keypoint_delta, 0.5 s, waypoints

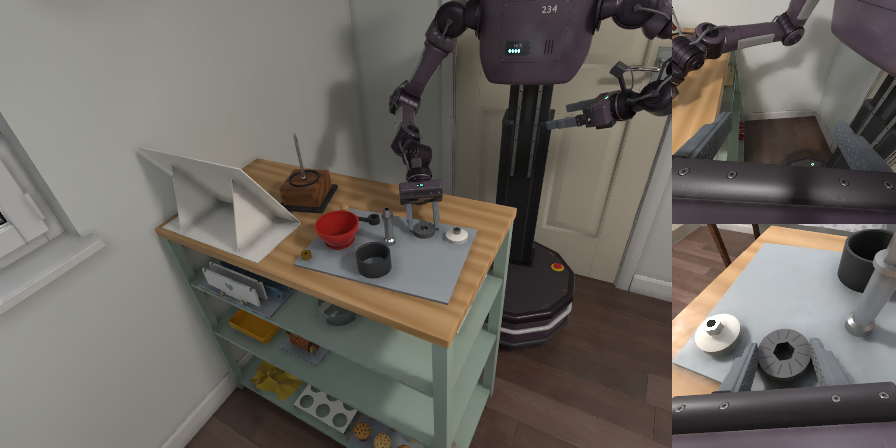R 130 670 880, -6 57 -82, -100 0 8, 55. L 515 486 1033, -66 35 66, 71 0 70, 110. Base. Camera 1574, -9 58 81, 99 15 0

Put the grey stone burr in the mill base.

R477473519490503502509502500 L500500500 B500499500
